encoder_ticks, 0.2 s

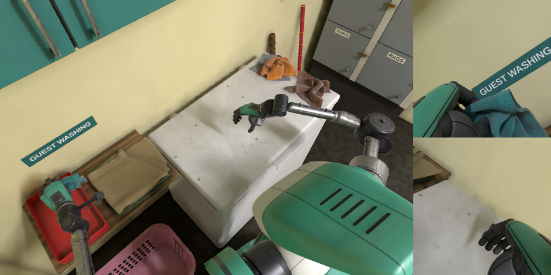R joints 75 69 -65 117 68 -59 37, 521 -203 1001, 4 14 -99, 97 25 8, 55, tips 15 12 124, 21 82 125, 4 82 125, -13 82 121, -28 84 109. L joints 82 78 -84 84 13 -16 81, 660 519 1037, 66 8 -75, -73 -18 -66, 5, tips 16 -48 119, 19 -68 126, 4 -68 125, -13 -63 122, -28 -63 109. Torso joints 259. Base. Camera 25 268 1906, 49 -28 -83, -55 -83 -4
2903,2831,1305,3374,2822,1374,2471,55,15,12,124,21,82,125,4,82,125,-13,82,121,-28,84,109,2983,2940,1095,3004,2198,1863,2969,5,16,-48,119,19,-68,126,4,-68,125,-13,-63,122,-28,-63,109,259,0,0,2048

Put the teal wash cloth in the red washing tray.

2903,2831,1305,3374,2823,1374,2470,55,15,12,124,21,82,125,4,82,125,-13,83,121,-28,83,109,2973,2900,1102,2910,2194,1903,2966,0,21,-74,103,20,-41,116,4,-57,121,-13,-61,121,-28,-63,109,259,0,0,2048
